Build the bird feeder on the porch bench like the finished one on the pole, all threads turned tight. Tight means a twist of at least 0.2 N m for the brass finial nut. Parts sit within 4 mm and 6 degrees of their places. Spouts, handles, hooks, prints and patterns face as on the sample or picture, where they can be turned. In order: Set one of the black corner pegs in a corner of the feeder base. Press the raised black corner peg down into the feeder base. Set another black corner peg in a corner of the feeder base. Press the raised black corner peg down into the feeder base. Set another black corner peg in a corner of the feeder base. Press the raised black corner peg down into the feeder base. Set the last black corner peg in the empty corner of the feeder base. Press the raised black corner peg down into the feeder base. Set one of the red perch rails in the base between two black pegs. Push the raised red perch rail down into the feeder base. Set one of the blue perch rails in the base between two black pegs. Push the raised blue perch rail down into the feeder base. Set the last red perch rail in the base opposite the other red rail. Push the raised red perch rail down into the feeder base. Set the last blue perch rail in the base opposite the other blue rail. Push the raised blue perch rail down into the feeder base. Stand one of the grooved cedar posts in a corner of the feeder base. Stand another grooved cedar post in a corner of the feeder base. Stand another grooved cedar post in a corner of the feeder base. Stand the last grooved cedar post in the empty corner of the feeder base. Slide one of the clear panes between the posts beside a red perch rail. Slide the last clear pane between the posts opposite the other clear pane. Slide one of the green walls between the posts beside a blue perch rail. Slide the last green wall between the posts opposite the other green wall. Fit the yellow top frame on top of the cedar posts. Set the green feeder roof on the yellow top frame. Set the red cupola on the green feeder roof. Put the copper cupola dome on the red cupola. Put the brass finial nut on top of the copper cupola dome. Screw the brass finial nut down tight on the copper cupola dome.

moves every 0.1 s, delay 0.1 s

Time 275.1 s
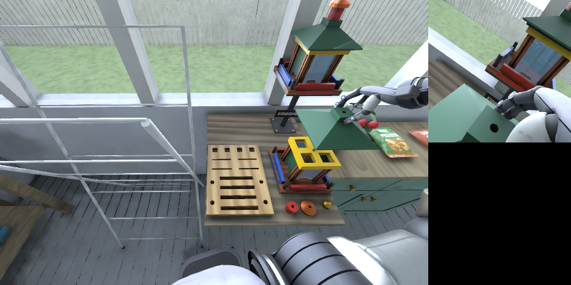C551 R593575336466594503499497600038t513514604i520565605m505565605r492536546e604585258 E485551

hold
hold
R499504499
R499511499t501527493
R499522499
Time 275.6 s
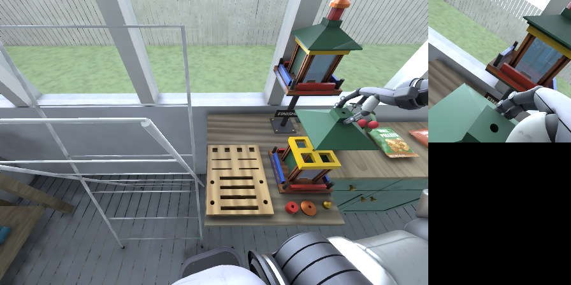C551 R593575336466594503499497600038t513514604i520565605m505565605r492536546e604586257 E485551

R499530500
R499537499500499500500
R499540499
R499539499
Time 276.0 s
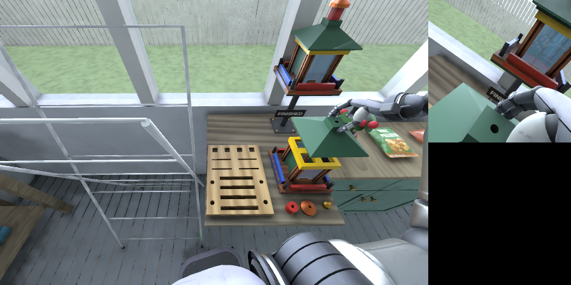C551 R593585336466594503499497600038t512514604i520565605m505565605r492536546e603591253 E485551

R499535499e494520488
R499527499e495515491
R499520500
R499513500500499500500
